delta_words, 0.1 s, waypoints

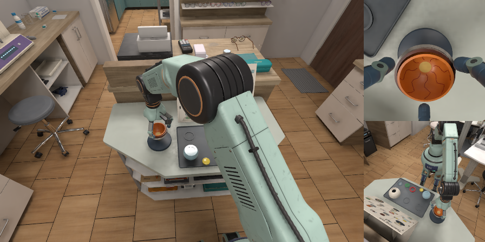R -113 605 481, 0 100 0, -98 0 -22, 86, tips 0 -51 147, 44 25 147, -44 25 147. Base. Camera 717, 0 76 65, 100 0 0

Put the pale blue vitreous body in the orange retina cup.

R right 53 up 32 near 28 tipaway 0 close 12t500504500i495498500m504498500 B500500500
